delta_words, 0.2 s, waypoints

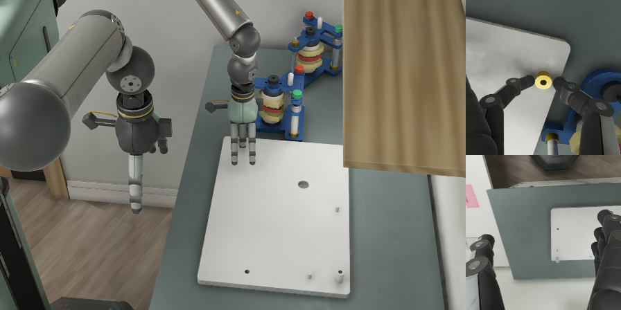R -163 844 822, 0 100 0, 9 0 100, 126, tips 0 -75 145, 23 74 147, 0 74 147, -23 74 147. L 23 1187 1291, 0 100 0, -2 0 100, 23, tips 0 22 145, 23 -100 132, 0 -19 147, -23 -103 129. Base. Camera 1223, 0 70 72, 100 0 0

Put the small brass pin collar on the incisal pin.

R right 0 L right 0 close 9t500495500i500497497m500505500r500500500 B500500500
